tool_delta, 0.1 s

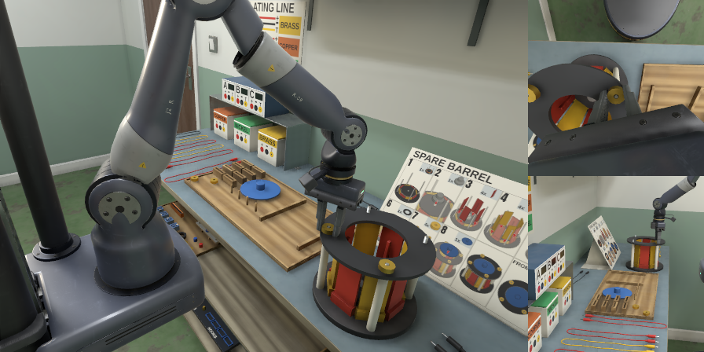R 156 417 596, 0 100 0, -83 0 56, 27. Base. Camera 605, 2 45 89, 100 -4 0

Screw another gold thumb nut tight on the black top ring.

R499501500500500547473 B500500500
